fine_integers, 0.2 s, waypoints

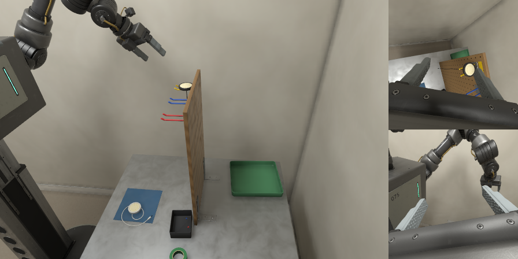R 335 -137 1495, -15 98 -12, 89 19 41, 110. L 570 280 1352, 49 39 -78, 86 -39 34, 88. Base. Camera 895 -559 1648, -18 79 -58, 98 18 -6
33500,-13669,149502,-9061,-16643,-13368,11000,56981,27998,135226,-23757,-17134,-10311,8800,0,0,0

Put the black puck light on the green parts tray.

33467,-13703,149523,-9059,-16643,-13372,11000,57780,27261,134689,-24956,-15006,-10802,8800,-1,0,0
